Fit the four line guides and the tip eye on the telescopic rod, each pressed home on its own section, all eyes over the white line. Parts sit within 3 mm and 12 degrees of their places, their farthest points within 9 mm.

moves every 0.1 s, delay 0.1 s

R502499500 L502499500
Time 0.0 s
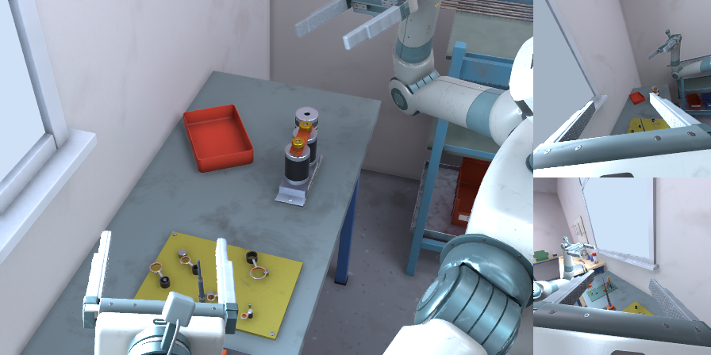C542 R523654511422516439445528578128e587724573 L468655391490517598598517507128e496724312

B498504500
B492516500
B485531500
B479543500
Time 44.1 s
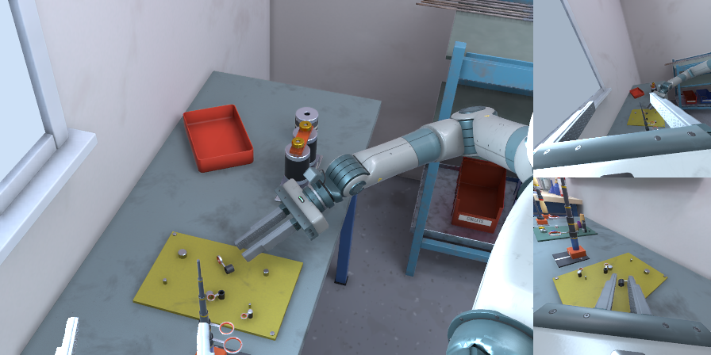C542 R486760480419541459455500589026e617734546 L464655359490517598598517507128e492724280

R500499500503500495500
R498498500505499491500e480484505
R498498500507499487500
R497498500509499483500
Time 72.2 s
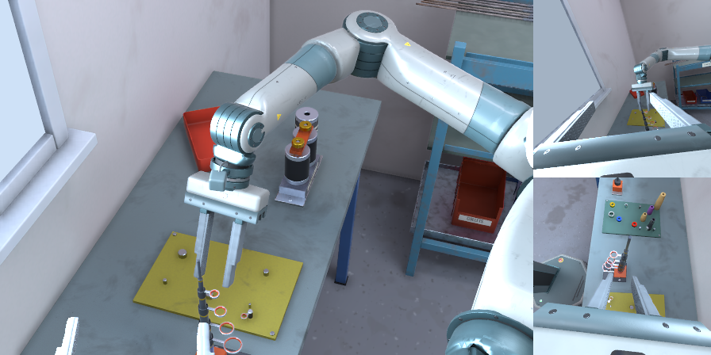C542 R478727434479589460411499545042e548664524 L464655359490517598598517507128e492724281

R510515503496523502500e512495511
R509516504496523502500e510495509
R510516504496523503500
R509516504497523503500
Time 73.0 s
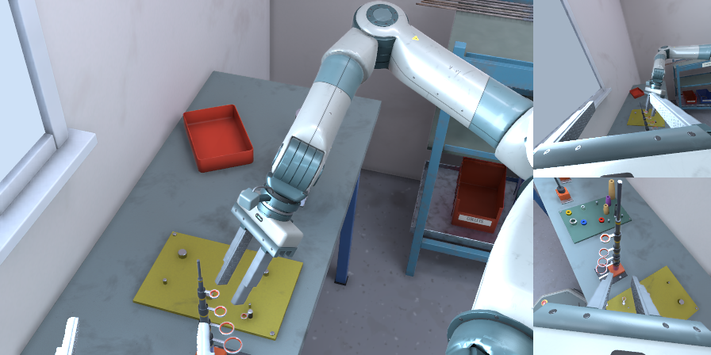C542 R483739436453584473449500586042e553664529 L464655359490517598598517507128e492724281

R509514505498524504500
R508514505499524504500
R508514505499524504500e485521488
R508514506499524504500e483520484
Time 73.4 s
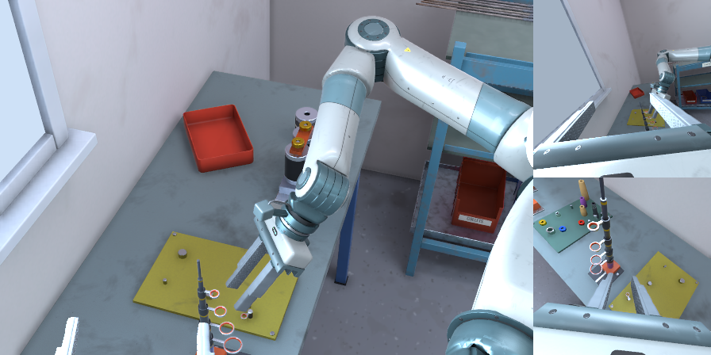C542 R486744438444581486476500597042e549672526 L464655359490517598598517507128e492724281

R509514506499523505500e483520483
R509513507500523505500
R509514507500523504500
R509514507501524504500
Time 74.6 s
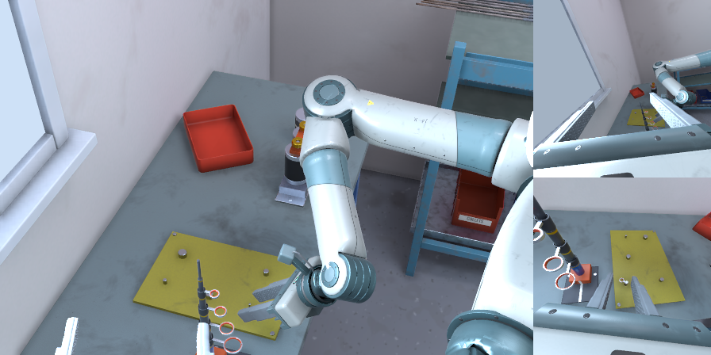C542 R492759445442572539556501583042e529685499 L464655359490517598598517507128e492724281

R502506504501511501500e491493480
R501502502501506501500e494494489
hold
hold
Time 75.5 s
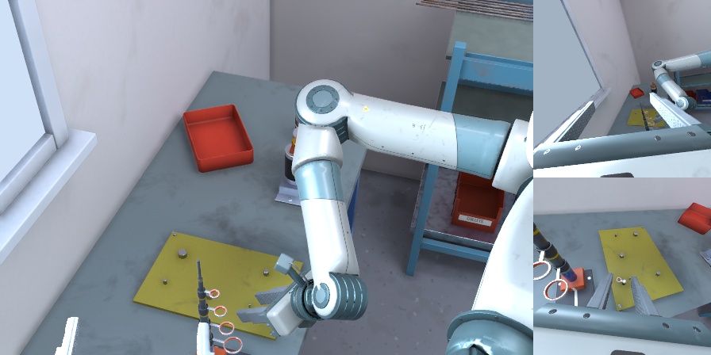C542 R491762446445570545564500577042e527682493 L464655359490517598598517507128e492724280

R495516505
R495515506
R497512504
R498508503
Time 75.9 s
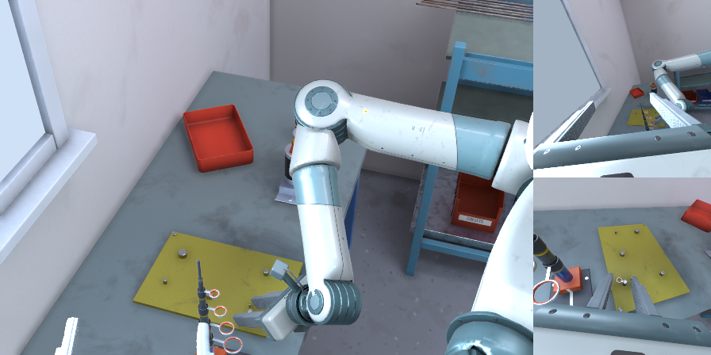C542 R489768448446570546564500577042e526683493 L464655359490517598598517507128e492724280

hold
R500501501
hold
R501499501500500500460
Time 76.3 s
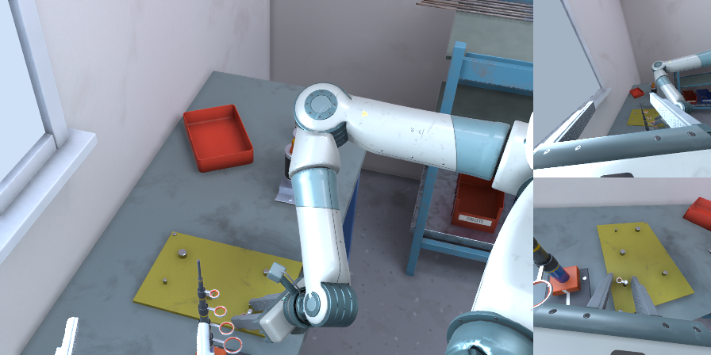C542 R489770448446570545564500577042e526684493 L464655359490517598598517507128e492724280

R502499500500500500460
R502499500500500500460
hold
R501499500
hold
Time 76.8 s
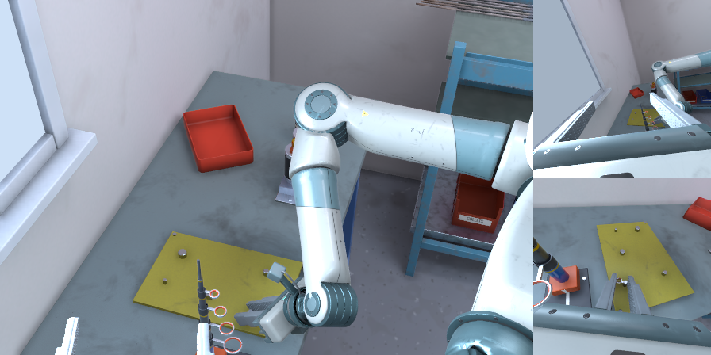C542 R489770448446571545564500577025e526684493 L464655359490517598598517507128e492724280

hold
R501495500
R501491500
R501483500500497500500
R501476499500494500500
R500470497500489500500e506471511
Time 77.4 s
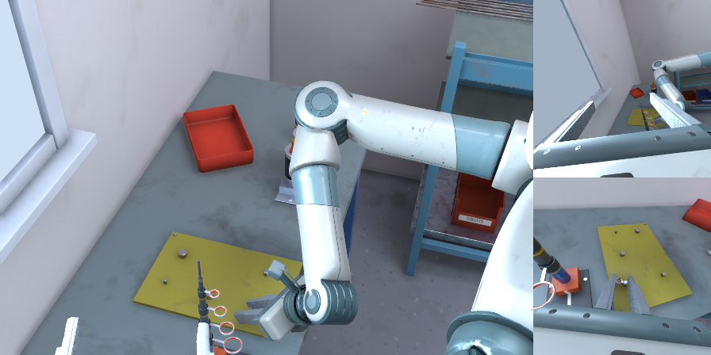C542 R489767448445571545563500578025e527680495 L464655359490517598598517507128e492724280

R499467495500484500500e509465514
R497465493500480500500
R497465492500478500500
R497465492499477500500
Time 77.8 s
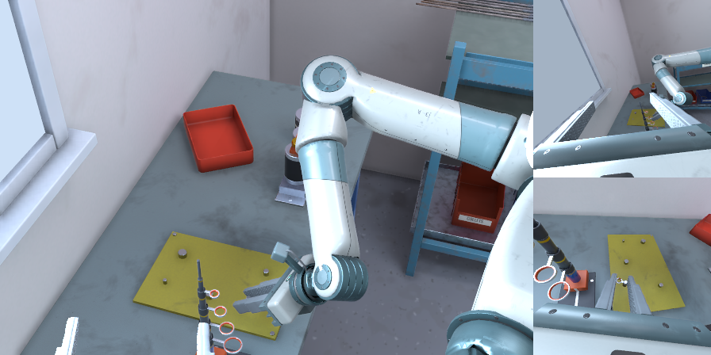C542 R488755446438571533546499589025e531668501 L464655359490517598598517507128e492724281

R497466491499476500500e523465527
R497466490499476500500e525465527
R496466489500476500500e526467526
R497466489500476500500e528471526
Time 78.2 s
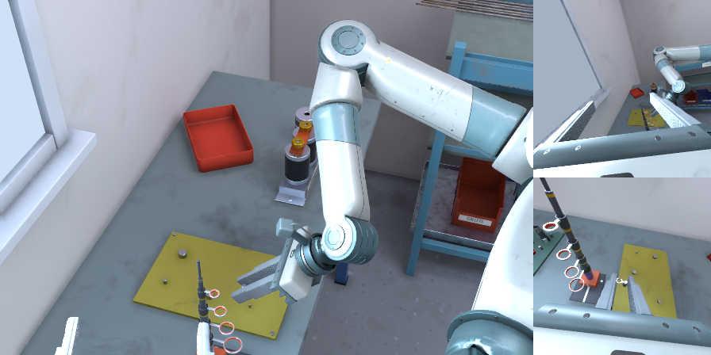C542 R486744443431571514520500598025e539656510 L464655360490517598598517507128e492724281

R496467490500476501500e530472527
R496466490499476501500e532472526
R497466490499476500500e533472524
R497466490500476500500e532472520
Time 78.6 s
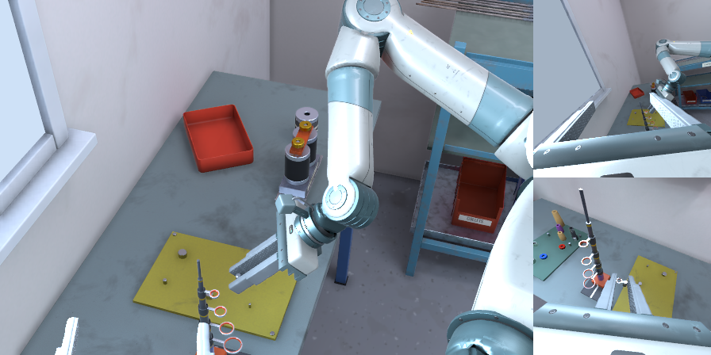C542 R484732439429571494491500600025e550645519 L464655359490517598598517507128e492724281

R497466491500476500500e532470516
R497466491500476500500e531468510
R498466491500476500500e530464504
R498466490500476500500e527458494
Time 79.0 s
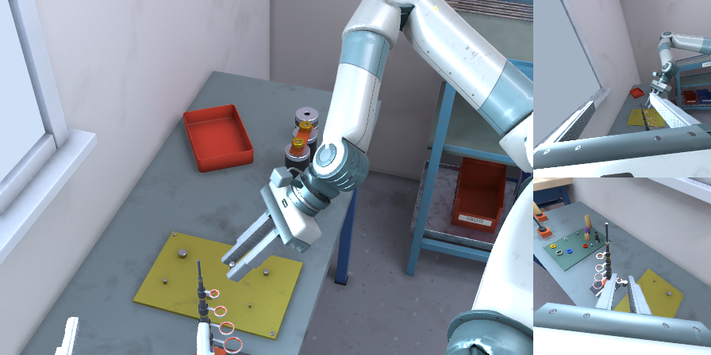C542 R483722437433571477466499594025e559637522 L464655359490517598598517507128e492724281

R498468490499476500500e524450482
R498473491499480500500e518451473
R498479494499485500500e512458471
R499484496500489500500e507470476
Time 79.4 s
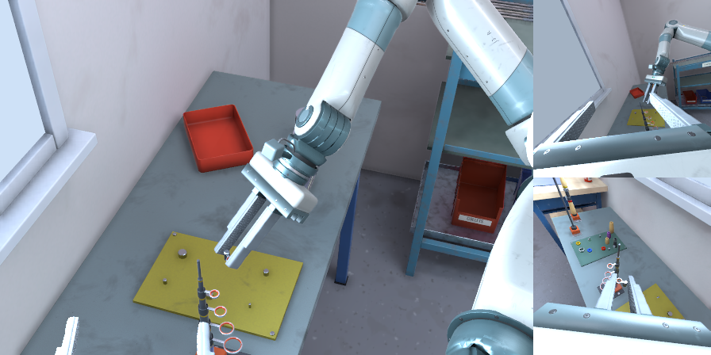C542 R482712433443571459441500581025e567621518 L464655360490517598598517507128e492724281

R498486496500491501500e503492494
R498486496500491501500e498520518
R498481494500486501500e493552542
R498475493500481500500e487567547
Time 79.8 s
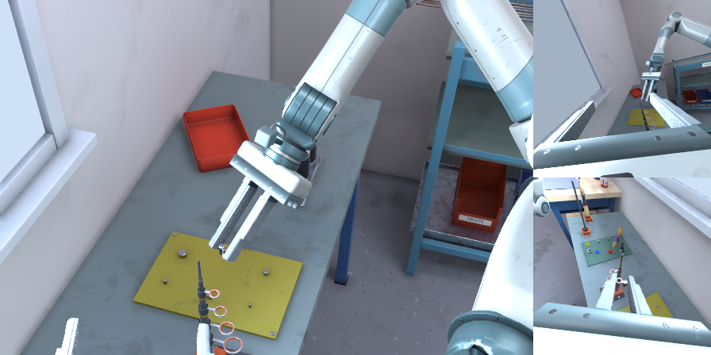C542 R481706431449571452431499572025e569620519 L464655359490517598598517507128e492724280

R498471491499477500500e483568538
R498470489499475500500
R498473487499475500500
R496478485500475500500
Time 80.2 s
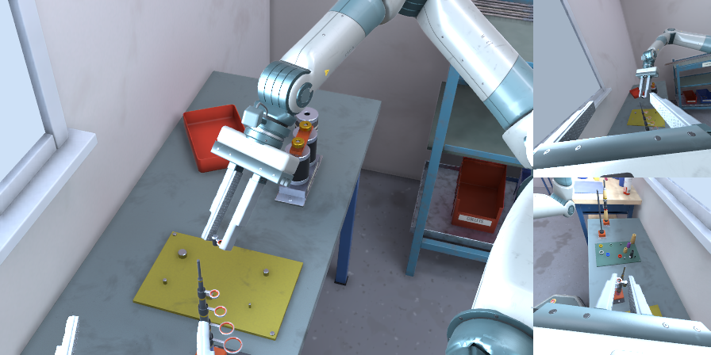C542 R479696428464571440414500552025e563641528 L464655360490517598598517507128e492724281

R494486483500476501500
R492494483500476501500
R493501485499479501500
R494505488499483500500
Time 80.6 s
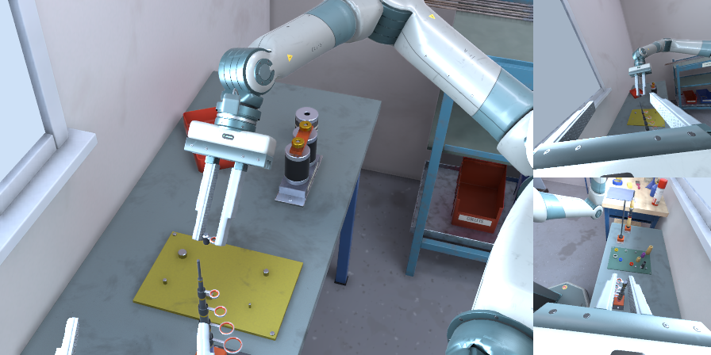C542 R476692423483571432403500524025e551652523 L464655359490517598598517507128e492724280

R497506492500489500500
R499505495500494500500
R500503498
R501501500500499501500
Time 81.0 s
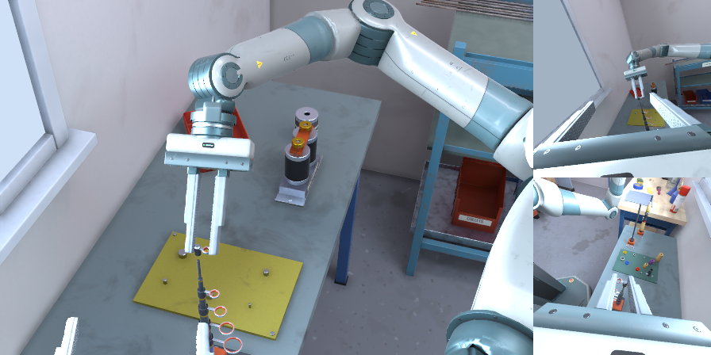C542 R475694420492571430401500511025e547656520 L464655359490517598598517507128e492724280

hold
hold
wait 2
R502501500
R502504500500499500500
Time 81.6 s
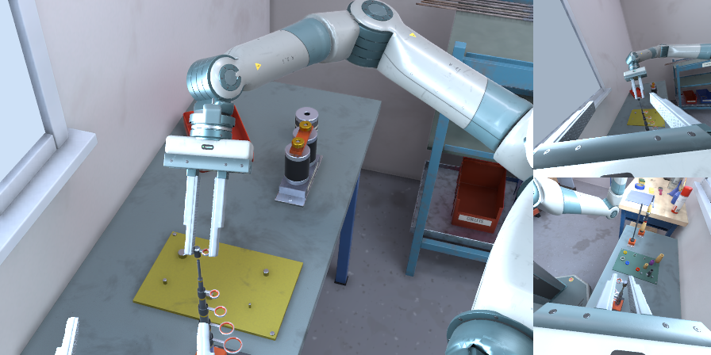C542 R475694420492571430401500511025e547657520 L464655359490517598598517507128e492724280

R501506500
R501506500
R501506500
R502506500
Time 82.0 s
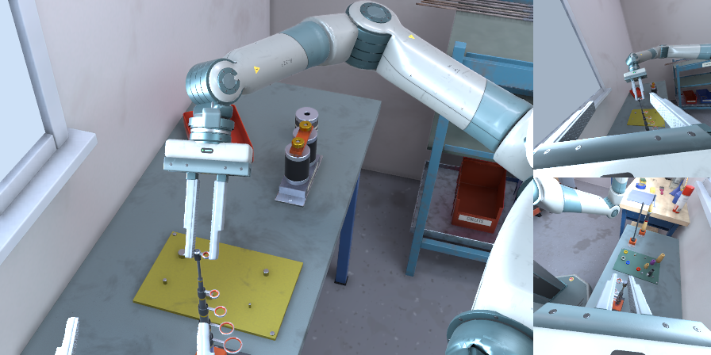C542 R475697420493571430400500510025e546658520 L464655359490517598598517507128e492724280

R502506501
R502507501
R501507500
R501506500
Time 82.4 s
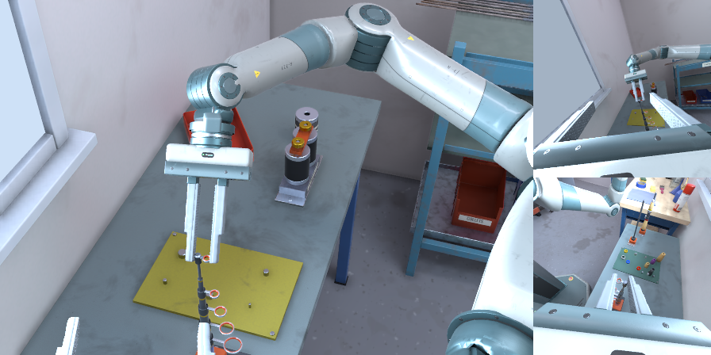C542 R475699420493571430400500510025e546660520 L464655359490517598598517507128e492724280

R501504500
R501502500500500500513
hold
hold
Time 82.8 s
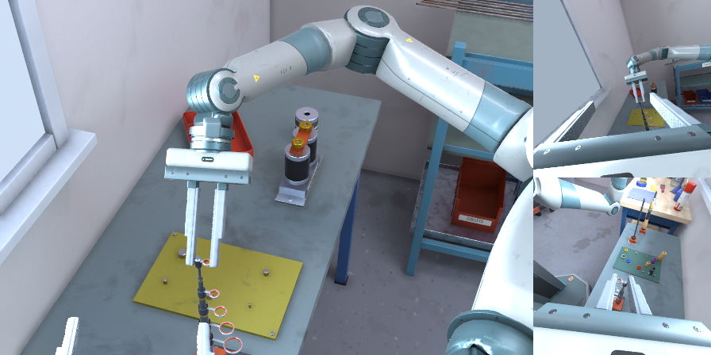C542 R475701420493571430400500510027e546660520 L464655359490517598598517507128e492724280

hold
hold
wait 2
R502487501
R501478501e500486495
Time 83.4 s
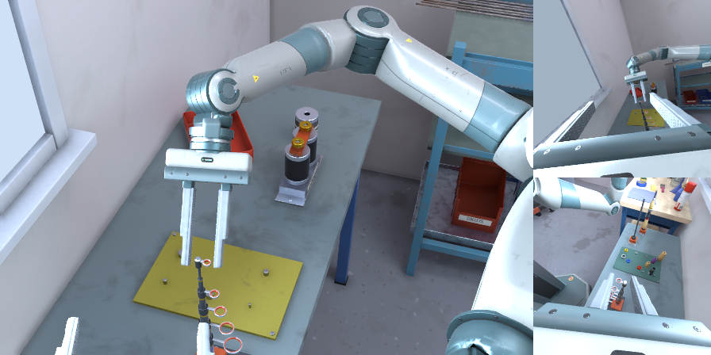C542 R474700420493571430400500510038e546660520 L464655359490517598598517507128e492724280

R498479501e499487494
R495489500e496494493
hold
R498500501
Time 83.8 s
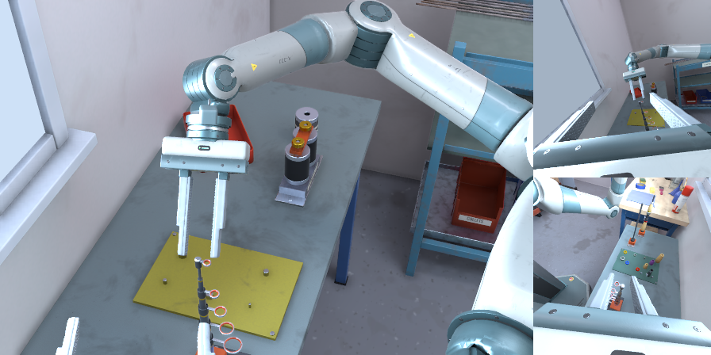C542 R473695420493571430400500510038e545657518 L464655359490517598598517507128e492724281

hold
R501499501500500500462
hold
hold
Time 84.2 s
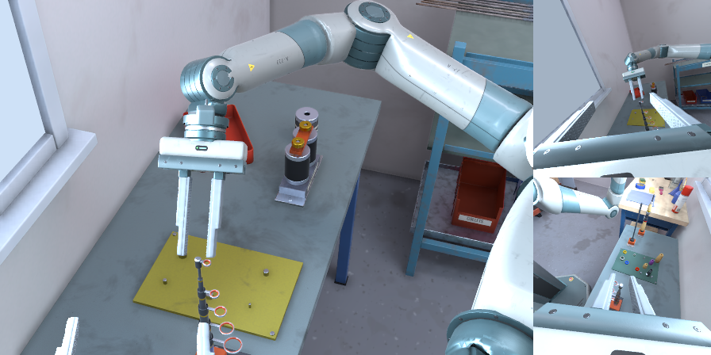C542 R473695420493571430400500510017e545657518 L464655360490517598598517507128e492724281

R502499500
R502500500
R502503500
R502508500
R502513500
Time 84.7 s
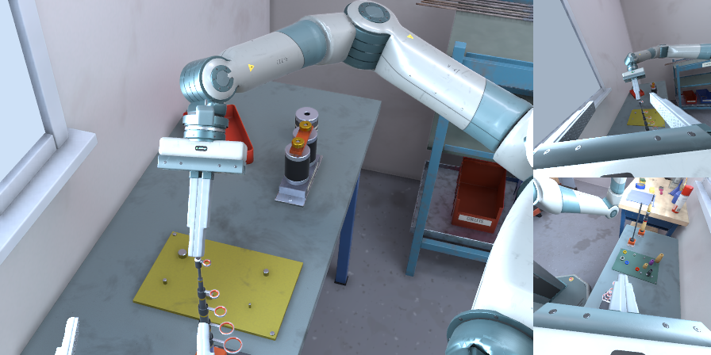C542 R473696420493571430400500510000e545657518 L464655359490517598598517507128e492724281

R501516500
R501519501
R501523501
R500523501
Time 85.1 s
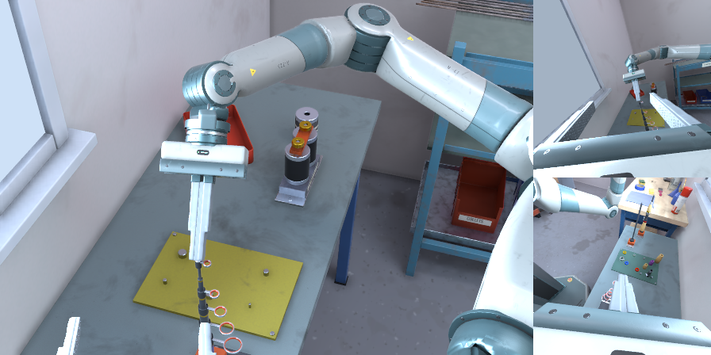C542 R473697419492569428401499510000e545660520 L465655359490517598598517507128e492724281

hold
hold
hold
hold
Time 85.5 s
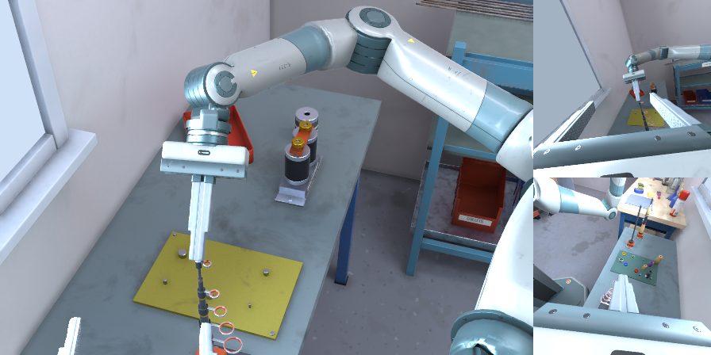C542 R473697420492568427401499510000e545661520 L465655359490517598598517507128e492724281

R501510500
R501499501
R501495503
R503493508503500499540
